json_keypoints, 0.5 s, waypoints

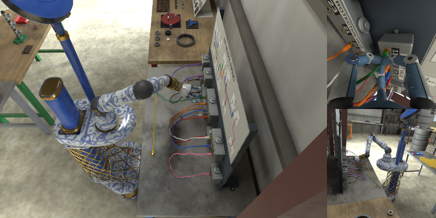R 653 148 208, 88 -19 -43, 23 -64 74, 2, tips 0 -8 133, 6 4 128, -10 6 133. Base. Camera 475 -745 1305, -4 59 -81, 100 3 -3
{"arm": {"points": [547.5, 170.8, 259.8, 650.9, 155.4, 199.8, 655.9, 141.5, 216.0], "thumb": [0.0, -8.3, 133.0], "index": [5.6, 3.8, 128.3], "middle": [-10.4, 5.5, 133.2]}, "base": [0.0, 0.0, 0.000]}

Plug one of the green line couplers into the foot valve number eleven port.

{"arm": {"points": [549.9, 170.1, 259.3, 650.4, 162.6, 190.1, 661.1, 132.6, 224.9], "thumb": [0.0, -22.7, 132.9], "index": [19.1, 10.8, 132.6], "middle": [-19.4, 11.2, 132.3]}, "base": [-0.2, 0.0, 0.000]}
